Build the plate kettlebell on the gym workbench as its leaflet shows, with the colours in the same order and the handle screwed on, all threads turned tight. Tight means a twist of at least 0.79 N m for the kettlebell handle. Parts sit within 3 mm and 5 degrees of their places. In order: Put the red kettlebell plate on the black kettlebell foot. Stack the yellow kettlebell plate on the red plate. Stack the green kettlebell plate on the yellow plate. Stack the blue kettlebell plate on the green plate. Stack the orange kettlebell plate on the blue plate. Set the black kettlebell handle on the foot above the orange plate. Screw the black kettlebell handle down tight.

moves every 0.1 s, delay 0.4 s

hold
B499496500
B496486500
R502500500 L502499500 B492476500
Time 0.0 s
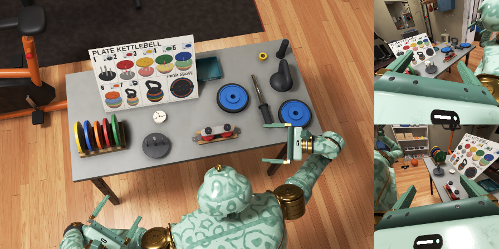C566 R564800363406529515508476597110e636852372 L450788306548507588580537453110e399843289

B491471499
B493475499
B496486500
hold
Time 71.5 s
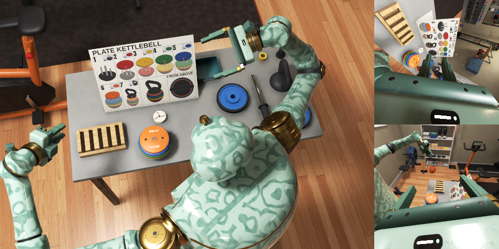C566 R514738408408529476468476592110e608779424 L398777365532558575523418553026e404766258

R499502503499501498500
R496506507497502496500
R494510512495504494500
R493515517494506491500
R492520522492508489500
R493526527491510487500
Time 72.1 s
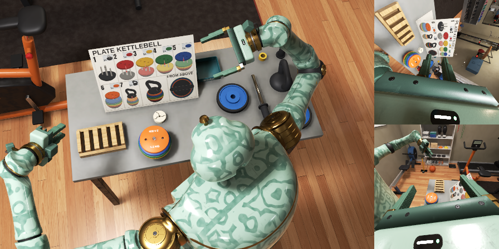C566 R513739409408531476469478592110e609779424 L398777365532558575523418553026e404767258

R495532533489512485500
R500538538488515483500e509484497
R506543543488518481500e513482495
R514549548488521480500e512480494
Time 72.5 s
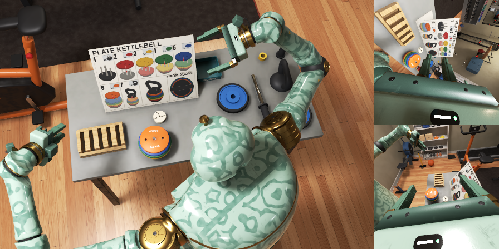C566 R510746417411541481475491597110e610775424 L398777365532558575523418553026e404767258

R523553550487524480500e514483492
R535556550487526480500e515484490
R547559550487528479500e516486489
R557559546488529479500e516488488
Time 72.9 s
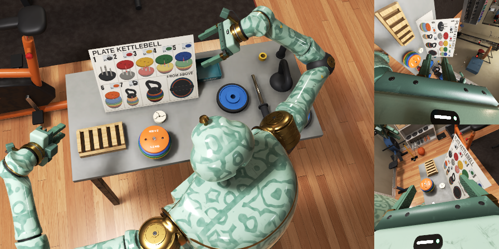C566 R510761431419558490494509599110e613769423 L398777365532558575523418553026e404767258

R567558541488530480500
R575557535489531480500e517490485
R581554527489530481500e517490484
R582549517490528483500e516493484
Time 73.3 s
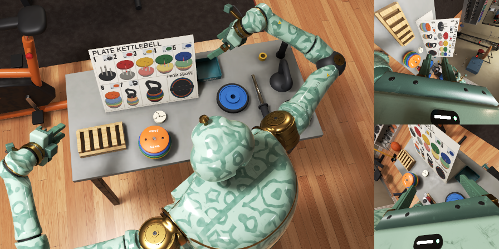C566 R526787455441580504540525588110e619763419 L398777365532558575523418553026e404766258

R581544509491527484500e515500483 Le501499500
R577540501492525485500e514502484
R571536495492522486500e512502486
R563531491493518488500e510502487
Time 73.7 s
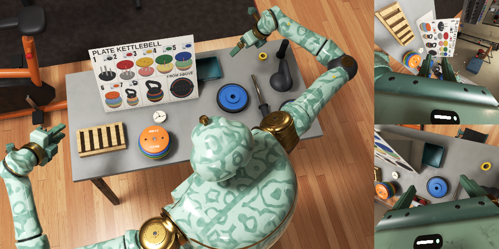C566 R558811468468594509578521558110e626758413 L398777365532558575523418553026e404767258

R551523490495515491500e508503490
R540518490496512492500e507501490
R529512491497509494500e504499494
R516507494498505497500e502499497
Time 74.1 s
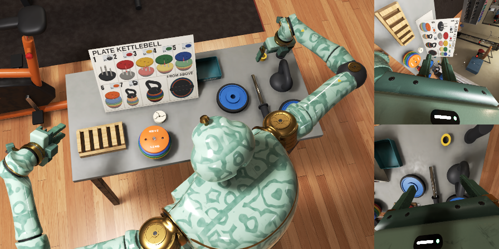C566 R589827468490599505596509526110e632758406 L398777365532558575523418553026e404767258

R506503498e501502499
R501500500e500501500
hold
hold
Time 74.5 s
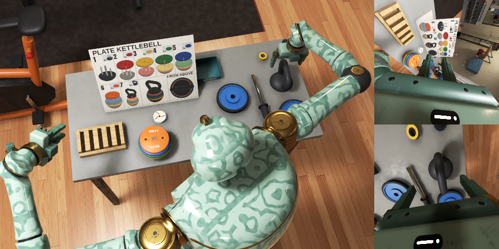C566 R605834464499600501599501510110e635758402 L398777365532558575523418553026e404767258

hold
hold
R503508497500501500460
R506517494500502500460
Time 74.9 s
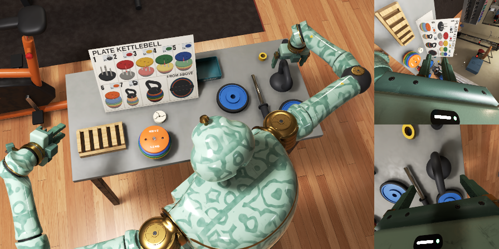C566 R605834464500600500600500510110e635759402 L398777365532558575523418553026e404767258

R506525495500501499460
R503528498500500500480
R500526500500500500500
R499520500
R500511499
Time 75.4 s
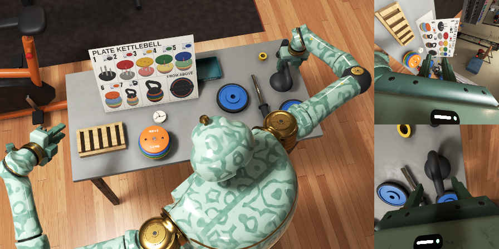C566 R607839463500600500600500508068e635759401 L398777365532558575523418553026e404767258

hold
R500500500
R500500500500500500460
R500500500500500500460
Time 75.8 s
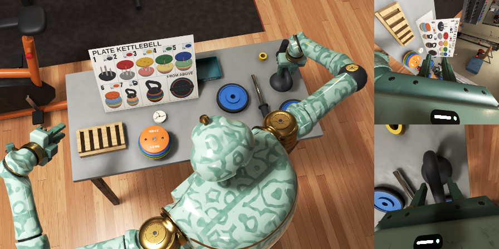C566 R607849463500600500600500508050e633760404 L398777365532558575523418553026e404767258

R500499500500500500460
R500499500500500500475
hold
hold
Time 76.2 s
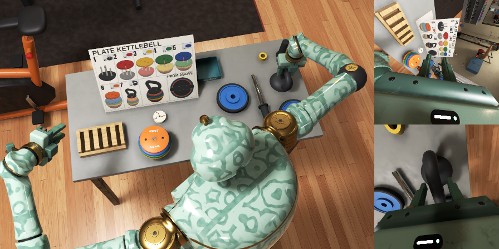C566 R607849463500600500600500508035e633760405 L398777365532558575523418553026e404767258

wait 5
R500498500
hold
hold
R500497500 L500498499
R500492500e499490501 L500492499e501494500
R500483500e499479502 L500484499e502488501
R499474499e499471502 L500478498e502482501
R500465498e501469498 L500474497e502481502
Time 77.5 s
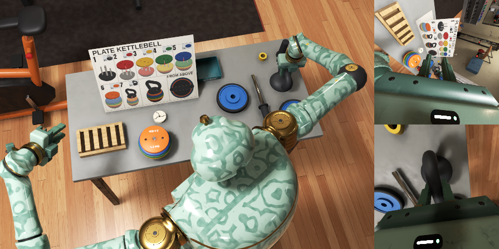C566 R607849463500600500600500508026e633760405 L398777365532558575523418553026e404767258

R499464498e502470497 L500473498e502480503
R499467500e501471498 L500474499e502479502
R500475499e500475500 L500479499e502480501
R500477499e500478500 L499481499e502481501
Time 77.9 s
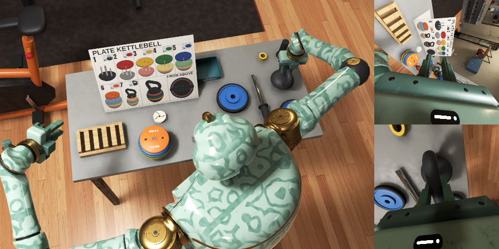C566 R607843463500600500600500508026e632753406 L398770365532558575523418553026e405762259

R500474499e501476499 L499479499e502480501
R500474499e501476499 L499479498e502480501
R500473499e500475500 L499478498e502479500
R499474499e500475500 L500479498e502480501
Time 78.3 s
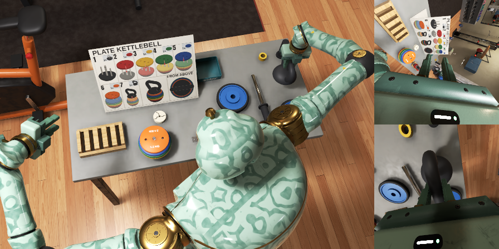C566 R607832463500600500600500508026e632742405 L399759365532558575523418553026e406754260

R500475499e500475500 L500480499e502480501
R500478499e499476501 L499483499e502480500
R500484499e499481501 L499489499e501486500
R500491498e499490501
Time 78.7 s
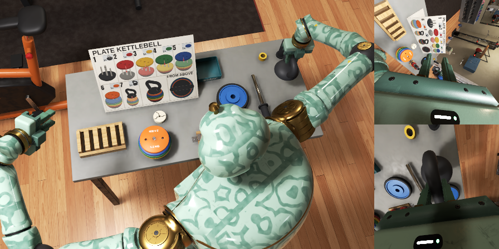C566 R607824463501600500600499508026e632733406 L398751365532558575523418553026e406745260

hold
hold
hold
hold
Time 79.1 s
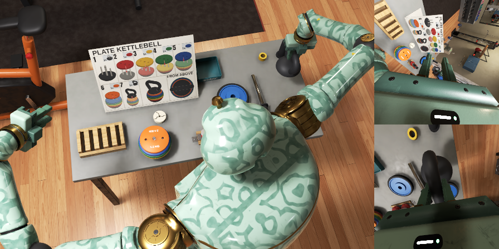C566 R607817463501600500600499508026e631724406 L398745365532558575523418553026e407737261

R490494493500494500500
R479494487500488500500
R465494480500485501500
R456494475500485501500
R451494471500485501500
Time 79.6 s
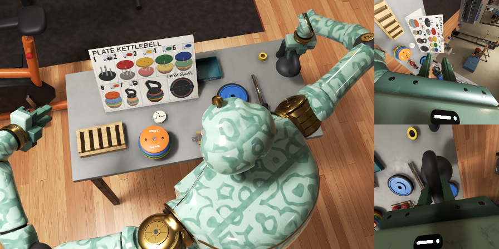C566 R607817463501600500600499508026e631723407 L398745366532558575523418553026e407737260

R451494471499485501500
R451494472499484501500
R451495473500485501500
R450495472500485501500
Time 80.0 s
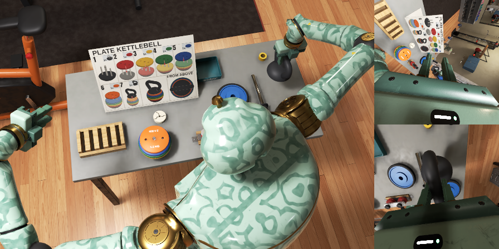C566 R594817456501600500596499528026e631723407 L398745366532558575523418553026e407737260

R450495471500485501500
R451495472500485501500
R451495472500485501500
R451495472499485501500
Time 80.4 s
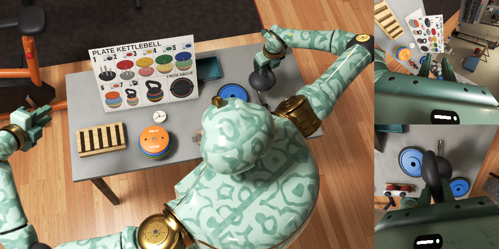C566 R574816444501600500588499548026e628729410 L398745366532558575523418553026e407737260

R451495471499485501500
R451495471500484501500
R450495471500484502500
R451495472499485502500
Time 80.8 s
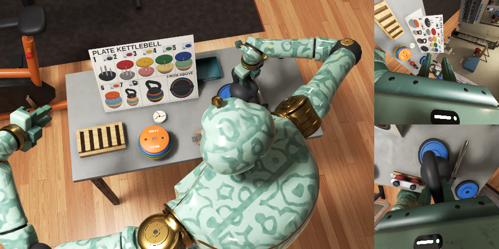C566 R553816433501600500575499566026e620742415 L398745365532558575523418553026e407737260

R451495472499485501500
R452494472500485501500
R452494472500485501500e445506508
R451494471500485501500e444498508
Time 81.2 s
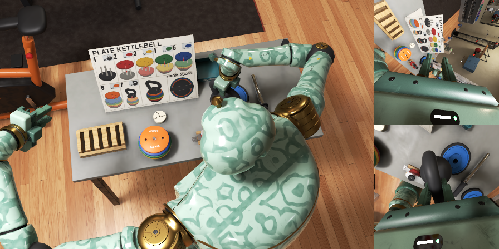C566 R533816421501600500558499582026e604755421 L398745366532558575523418553026e407737260

R451494472500485501500e443492506
R451494472500485501500e443492501
R453494472500485501500e444489497
R452494472500484501500e444490492
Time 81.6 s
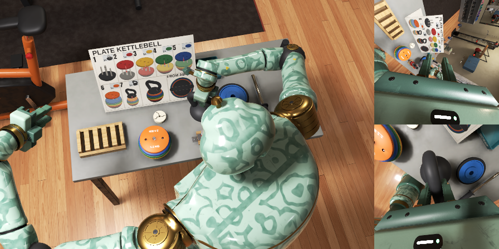C566 R515816411500600500541500591026e583761424 L398745366532558575523418553026e407737260

R453494473500485501500e448493487
R454495473500485501500e450495482
R457495475500485502500e455495480
R465499479499485502500e465497482
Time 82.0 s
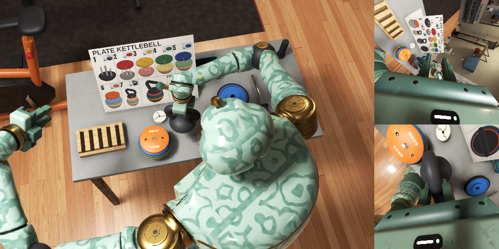C566 R492816398501600500517500599026e558758424 L398745366532558575523418553026e407737261

R477503486499485501500
R489504493500485501500
R497503498500486501500
R501500500500492501500
